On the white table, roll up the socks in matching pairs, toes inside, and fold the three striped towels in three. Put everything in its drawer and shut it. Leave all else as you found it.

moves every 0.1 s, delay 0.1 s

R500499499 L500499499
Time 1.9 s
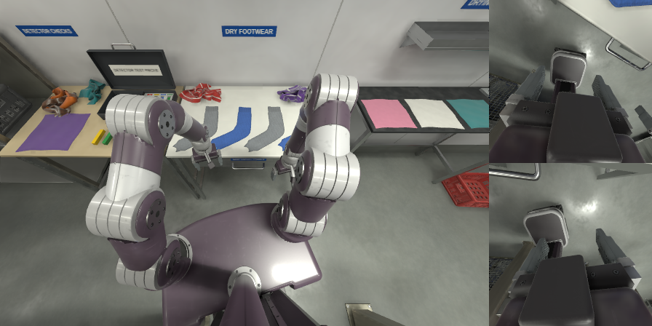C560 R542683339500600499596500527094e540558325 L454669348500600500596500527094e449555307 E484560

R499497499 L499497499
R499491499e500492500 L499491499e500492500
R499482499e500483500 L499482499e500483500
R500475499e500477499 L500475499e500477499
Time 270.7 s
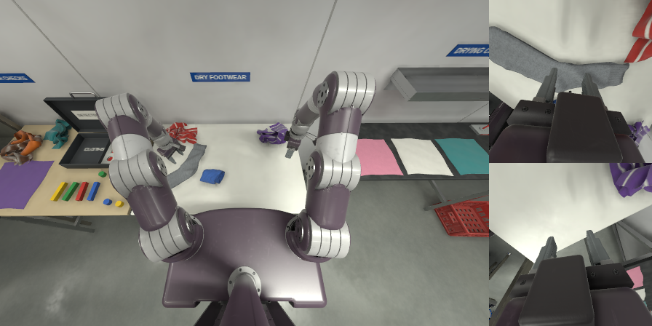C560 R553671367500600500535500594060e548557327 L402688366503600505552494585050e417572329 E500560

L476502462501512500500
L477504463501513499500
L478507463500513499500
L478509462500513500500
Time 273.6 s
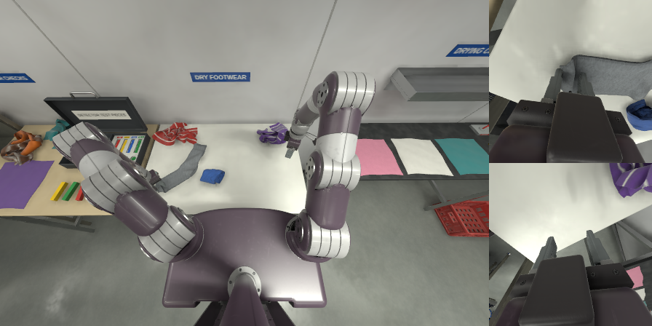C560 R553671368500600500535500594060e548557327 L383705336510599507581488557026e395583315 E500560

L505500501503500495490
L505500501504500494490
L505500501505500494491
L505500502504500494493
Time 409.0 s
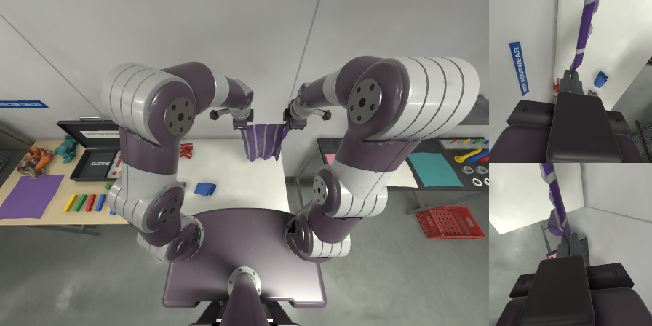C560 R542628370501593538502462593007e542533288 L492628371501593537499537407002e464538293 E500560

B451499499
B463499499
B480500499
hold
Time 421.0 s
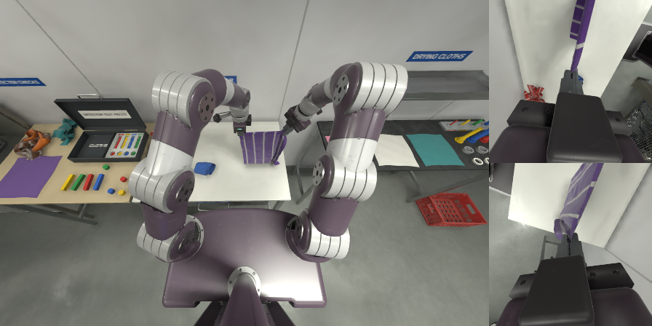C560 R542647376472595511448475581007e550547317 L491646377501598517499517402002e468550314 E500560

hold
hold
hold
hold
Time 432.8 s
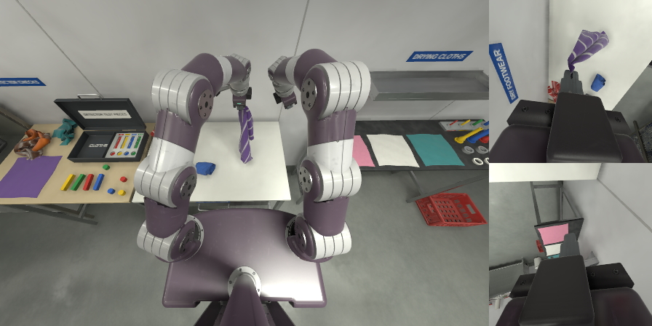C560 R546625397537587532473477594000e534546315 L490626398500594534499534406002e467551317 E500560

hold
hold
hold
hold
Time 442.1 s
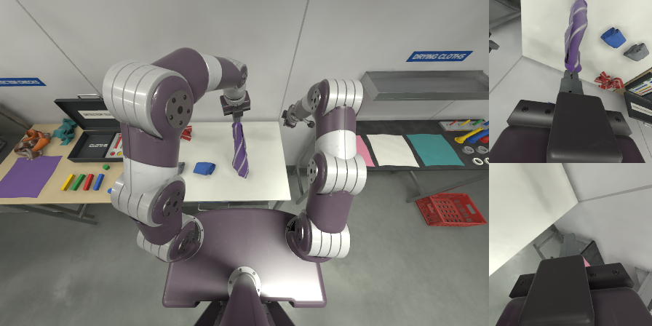C560 R548668410488581558528447580000e550567332 L487621374500597525403507475002e462539301 E500560

R461539468490478530500e524536514
R465522468491480533500
R473508468492482534500
R480499466491484532500
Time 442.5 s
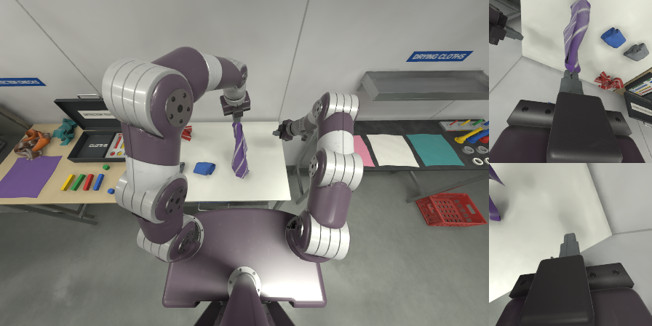C560 R535679399446573540523467591000e560581337 L487621374500597525403507475002e462539301 E500560

R486494464490486530500
R492492463490487527500
R497491465490488523500
R500490469491489519500
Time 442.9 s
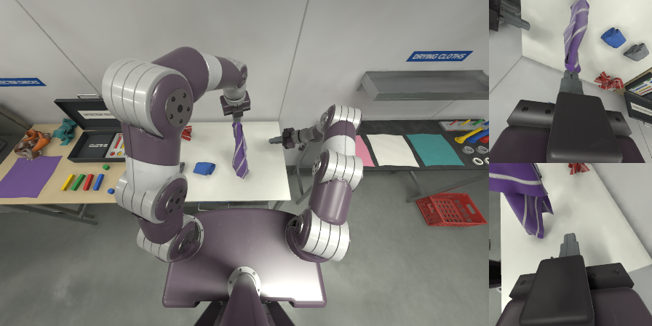C560 R530677385415549519514488598000e568593338 L487621374500597525403507475002e462539301 E500560

R501490474493491515500
R501492480495494511500
R501495488496496507500
hold
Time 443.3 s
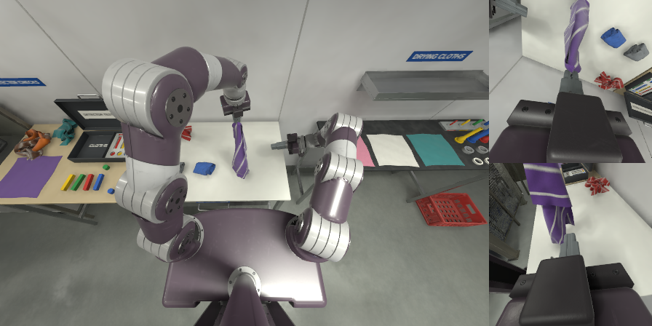C560 R531674376406532505505499600000e572598338 L487621374500597525403506475002e462539301 E500560

R499498498
hold
hold
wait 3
R498499499
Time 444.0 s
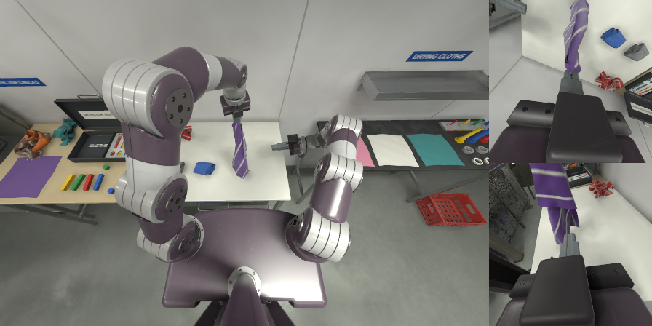C560 R531674375405531504504500600000e572598338 L487621374500597525403506475002e462539301 E500560

hold
hold
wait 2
R499499496500503500510 L499499498500495499500
R499499493500505500509 L499499498500491498500
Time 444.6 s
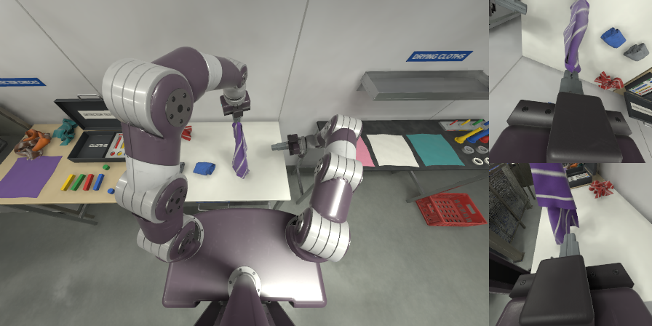C560 R531674375405531504504500600000e572598338 L487621374500597525403507475002e462539301 E500560

R499498491500506500500 L499499498500489497500
R499499491500506500504 L499499499500489497500
R498499492500506500500 L499499499500488497500
R498499492500506499504 L499499499500488497500
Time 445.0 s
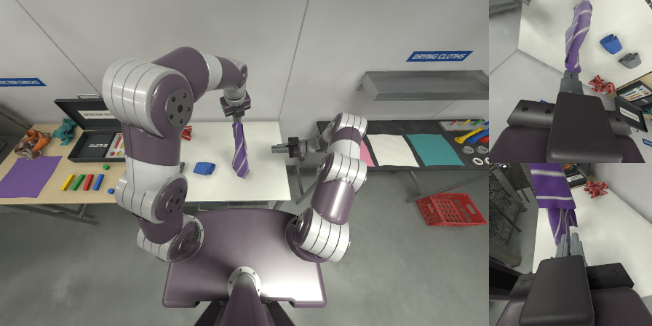C560 R531674372406531513514500599012e573594336 L487621374500597524409510459002e462539301 E500560

R498499491500506499500 L499499499500489497500
R499499492500506500504 L498499498500489497500
R499499492500506500500 L498500498500489497500
R499499492500506500504 L499499498500488497500
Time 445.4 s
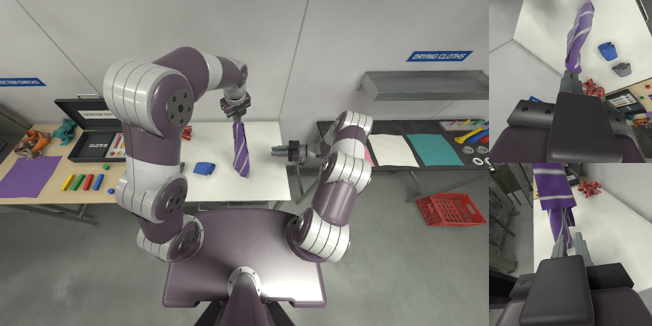C560 R530674369407531521523500597020e574591334 L487621374500597524418514445002e462539301 E500560

R498499492500506500500 L499499499500488497500
R498499492500506500504 L499499499500489497500
R498499492500506500500 L499500499500489498500
R499499492501506500504 L499499499501489498500
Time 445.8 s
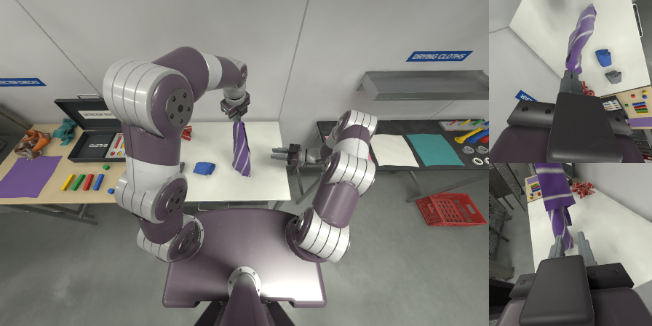C560 R530674366410531530531500595028e575589332 L487621374500597524429517432002e462539302 E500560

R499499492500506500500 L499499498501488497500
R499499492500506500504 L499499498500488497500
R498499491500506500500 L498499499500489497500
R498499492500506500504 L499499499500489497500
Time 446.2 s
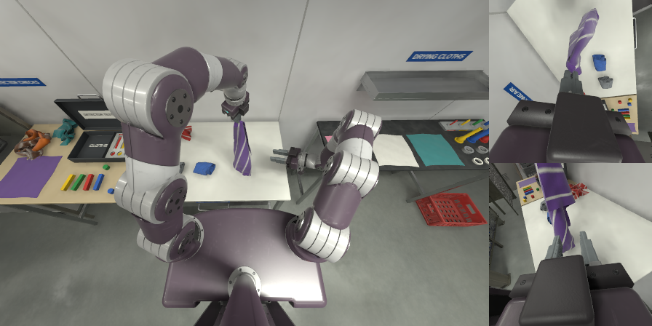C560 R530674363413531538540500592036e576588331 L487621374500597524443520421002e462539302 E500560

R498499492500505500500 L499499499500488497500
R499499492500505500500 L499500499500489497500
L499499499500494498500
L499499498
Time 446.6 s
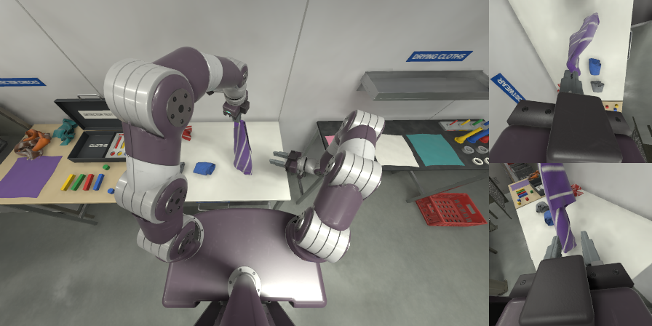C560 R530674360416531545547500588040e577587330 L487621374500597524457522413002e462539302 E500560

hold
hold
hold
hold
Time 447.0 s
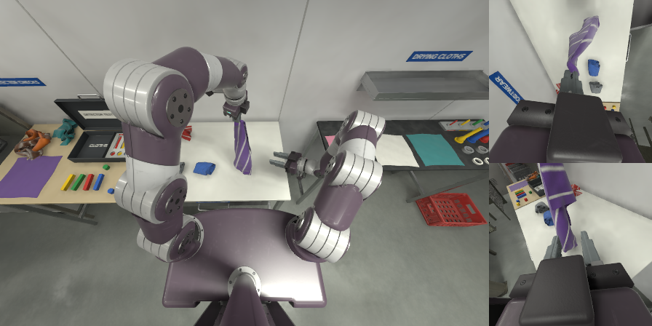C560 R530674360416531545547500588040e577587330 L487621374500597524457522412002e462539302 E500560

L498499498
hold
hold
L499499499500499500500
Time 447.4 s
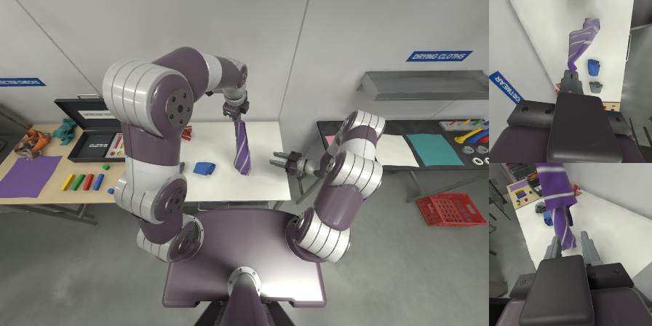C560 R530674360416531545547500588040e577587330 L487621374500597524457522413002e462539301 E500560

hold
hold
hold
hold
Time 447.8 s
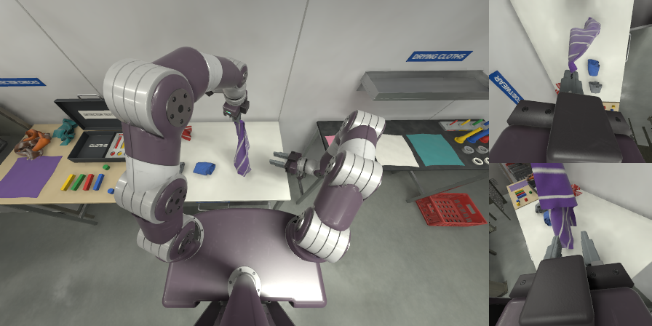C560 R530674360416531545547500588040e577587330 L487621374500597524457522412002e462539301 E500560

hold
hold
hold
hold
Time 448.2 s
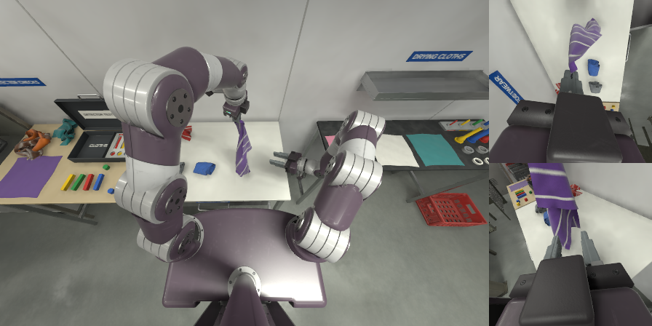C560 R530674360416531545547500588040e577587330 L487621374500597524457522412002e462539302 E500560

hold
hold
hold
hold
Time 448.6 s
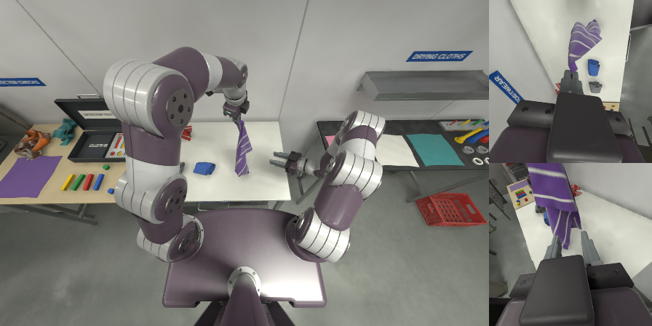C560 R530674360416531545547500588040e577587330 L487621374500597524457522412002e462539302 E500560

hold
hold
hold
hold
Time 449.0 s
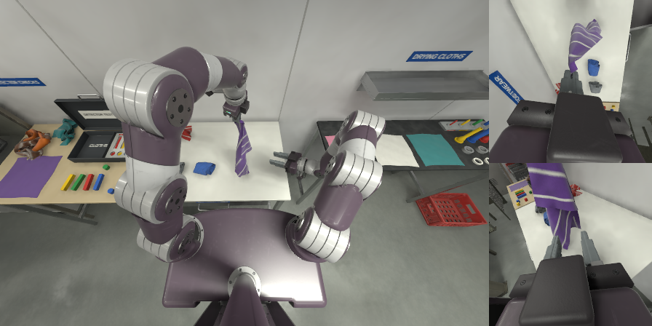C560 R530674360416531545547500588040e577587330 L487621374500597524457522412002e462539302 E500560

hold
hold
hold
hold
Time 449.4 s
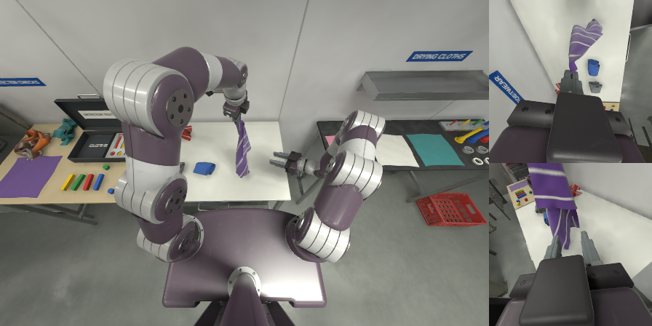C560 R530674360416531545547500588040e577587330 L487621374500597524457522412002e462539302 E500560

hold
hold
hold
hold
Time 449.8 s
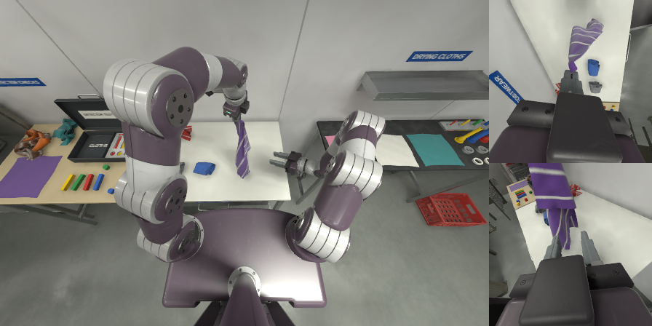C560 R530674360416531545547500588040e577587330 L487621374500597524457522412002e462539302 E500560

hold
hold
R498499498500502500503
R495498497500506500500 L498500502
R492496495501510500500e495497503 L498501505501499499500e500502503
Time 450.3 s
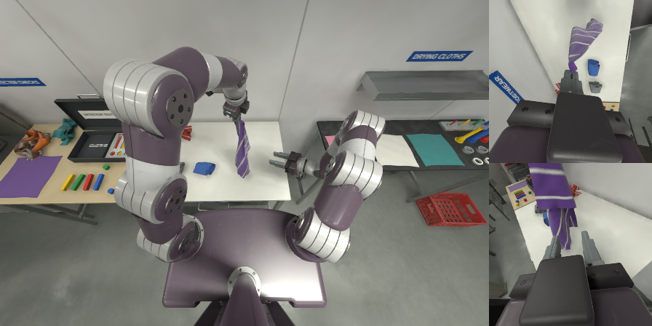C560 R529674360418531548550501586043e576587330 L487621375500597524457522412002e462539302 E500560

R490495494501512500500 L499501508502499499500e501504506
R489495495500513500503 L499501508502498500500e502504506
R488496496500513500500 L499501508e502505507
R487496497500513500500 L499501508501499499500
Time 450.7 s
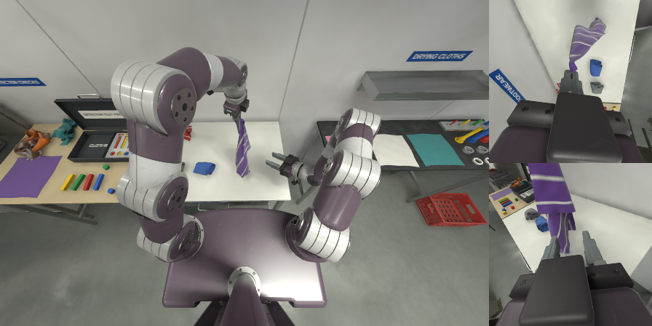C560 R525672358428531562565500576046e571586331 L487622378500597526459523412002e463541304 E500560

R486496497500513500500 L498501509501499499500
R485496497500513500504 L498500509502498499500
R485495498500513500500 L499501508
R485495499501513500500 L499501508501499500500
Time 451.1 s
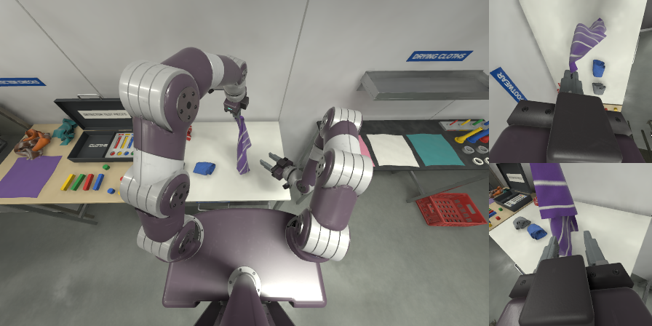C560 R519670358441531574578500562050e559587334 L487623382500596527461525411002e464542307 E500560

R483496499501513500500 L499501509502499500500
R482496500500514500500 L499501509502499499500
R481495501500514500500 L500500509502499499500
R480495502500514500503 L499500509
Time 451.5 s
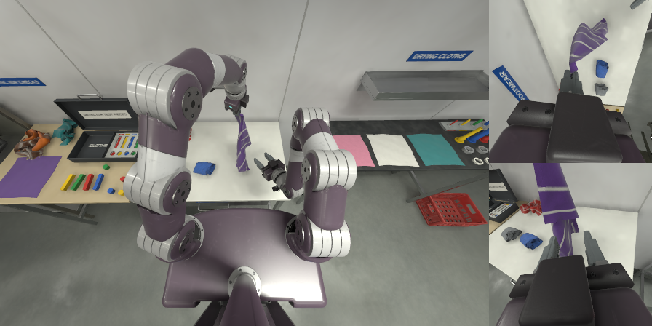C560 R513669358457532584589500546050e535587335 L487623387500596529463527411002e464544310 E500560

R479495503501515500500 L499501508502499500500
R477495504501515500500 L500501509
R476494505501515501500 L500501509502499499500
R476495506500515501500 L500501510502499499500
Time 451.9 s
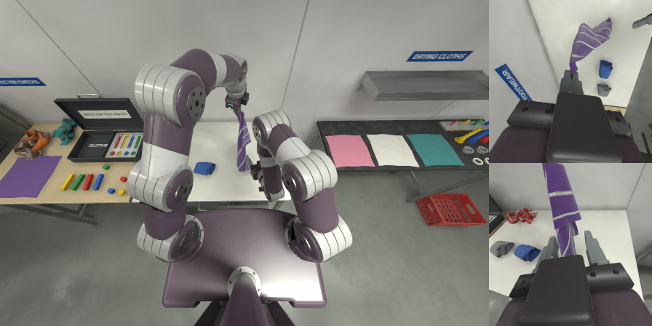C560 R504667361475531592596499527053e507585326 L487624391500595531464529411002e465546313 E500560

R475495507500515501500 L500500510502499500500
R476495507500514501503 L500500509502499500500
R484497504499509501500 L501500505
R493498500499504500500
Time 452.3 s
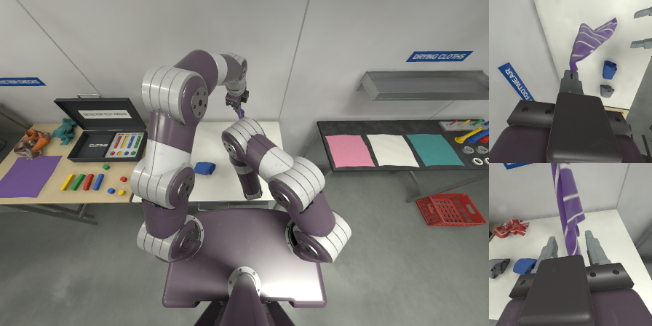C560 R496666364492531595600500509056e493580315 L487625395500595533465531411002e466548315 E500560

R499499499
hold
hold
hold
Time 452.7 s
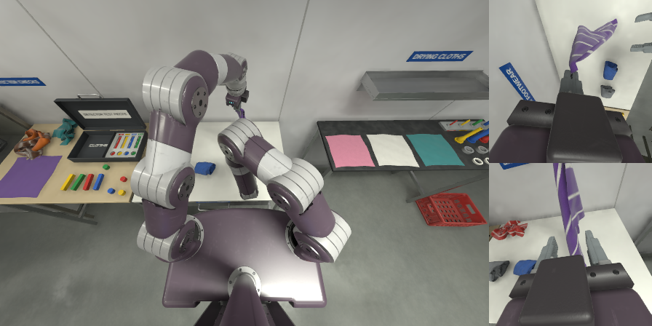C560 R495666364493531595600500508056e492580314 L487625395500594533465531412002e466548315 E500560

hold
hold
hold
R501499499 L502499499
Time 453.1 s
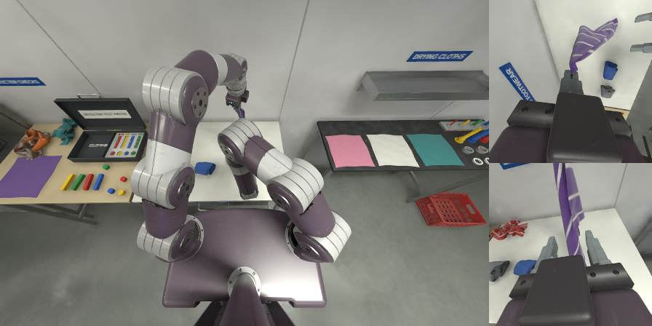C560 R495666364493531595600500508056e493580314 L488625395500595533465531412002e466548315 E500560

hold
hold
hold
hold
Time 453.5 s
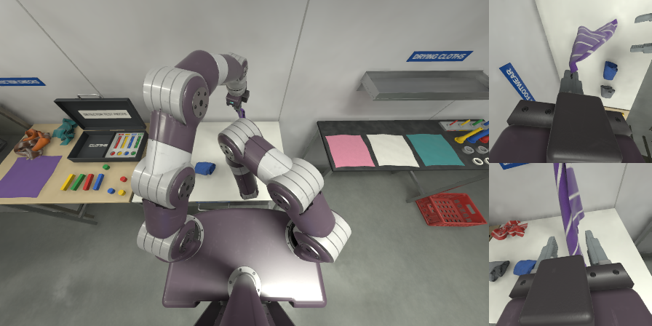C560 R495666364492531595600500508056e493580314 L488625395500595533465531411002e466548315 E500560

hold
hold
hold
hold
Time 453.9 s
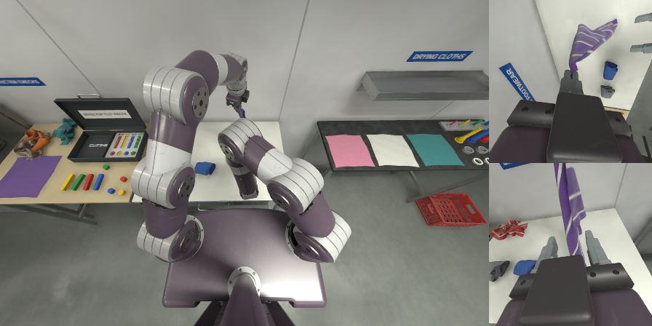C560 R495666364492531595600500508056e493580315 L488625395500595533465531412002e466548315 E500560

hold
hold
hold
hold
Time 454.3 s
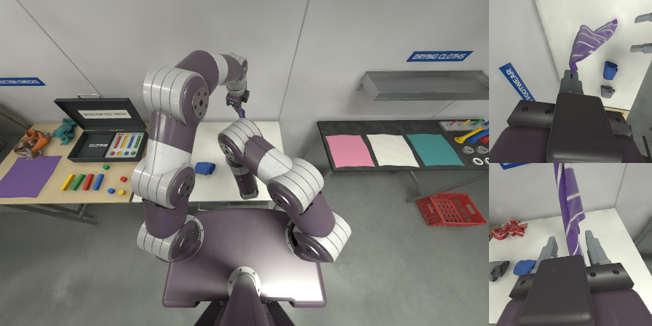C560 R495666364492531595600500508056e493580314 L488625395500595533465531411002e466548315 E500560

hold
hold
hold
hold
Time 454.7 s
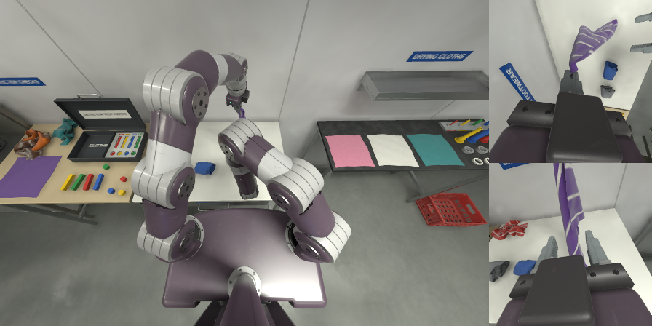C560 R495666364492531595600500508056e493580314 L488625395500595533465531412002e466548315 E500560

hold
hold
hold
hold
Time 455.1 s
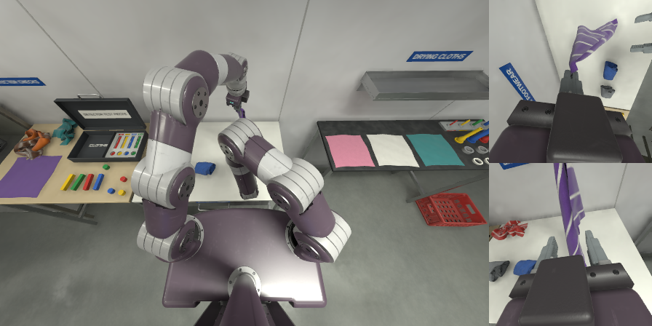C560 R495666364492531595600500508056e493580315 L488625395500595533465531411002e466548315 E500560

hold
hold
hold
hold
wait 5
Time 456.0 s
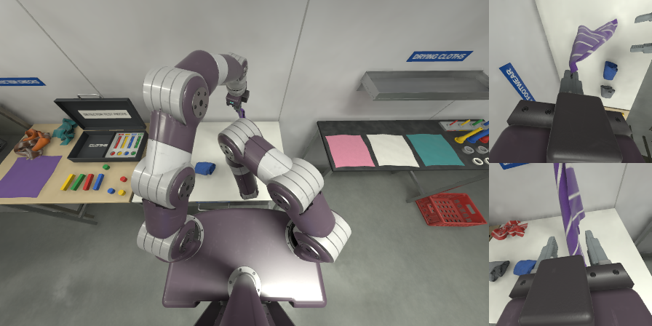C560 R495666364492531595600500508056e493580315 L488625395500595533465531411002e466548315 E500560

hold
hold
hold
hold
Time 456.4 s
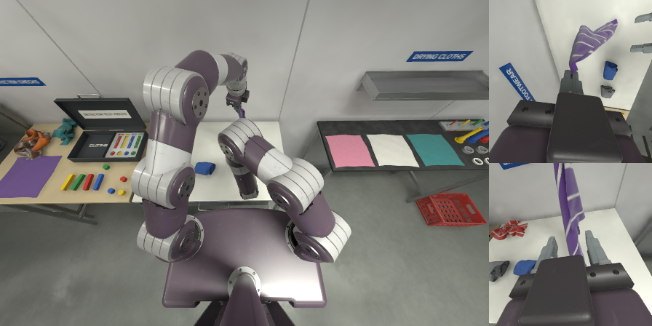C560 R495666364492531595600500508056e493580314 L488625395500595533465531411002e466548315 E500560

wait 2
R500499498500502500496 L500498495
R499499498500504501493 L500497492499500500500
R499499498500505501500 L500496491
R499500498500506500497 L500496491499500500500
